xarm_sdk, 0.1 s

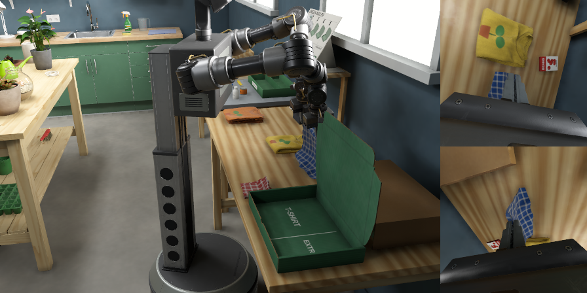R 531 -65 993, 11 20 -97, -93 -34 -18, 2. L 464 118 1002, 2 40 -92, 93 34 17, 2. Base. Camera 459 -1657 1658, -19 89 -41, 98 20 -2
right.set_servo_cartesian([531.4, -65.0, 992.6, -169.8, 8.7, -68.5])
right.set_gripper_position(16)
left.set_servo_cartesian([464.5, 117.7, 1002.5, 169.6, -21.4, 113.9])
left.set_gripper_position(15)
base.move(0.0, 0.0, 0.0)

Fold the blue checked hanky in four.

right.set_servo_cartesian([544.8, -59.6, 978.6, -168.2, 8.6, -68.3])
right.set_gripper_position(0)
left.set_servo_cartesian([478.5, 123.2, 988.4, 168.9, -20.5, 114.2])
left.set_gripper_position(37)
base.move(-0.2, 0.0, 0.0)
